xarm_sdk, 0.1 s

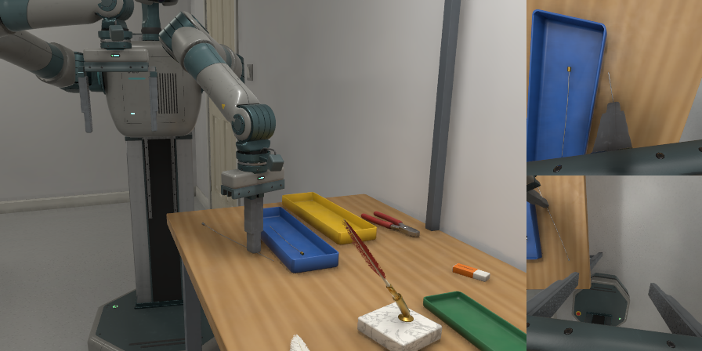R 572 -50 250, 0 0 -100, 0 -100 0, 128. L 738 219 14, 0 0 -100, 48 -88 0, 0. Camera 1637 79 383, -96 17 -23, 18 98 0
right.set_servo_cartesian([571.8, -49.8, 250.5, 180.0, 0.1, 0.0])
right.set_gripper_position(850)
left.set_servo_cartesian([737.8, 219.4, 13.9, -179.9, 0.2, 28.6])
left.set_gripper_position(0)

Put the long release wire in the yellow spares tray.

right.set_servo_cartesian([571.5, -50.1, 250.7, 179.9, 0.0, 0.0])
left.set_servo_cartesian([737.8, 220.4, 40.7, -179.9, 0.2, 28.6])
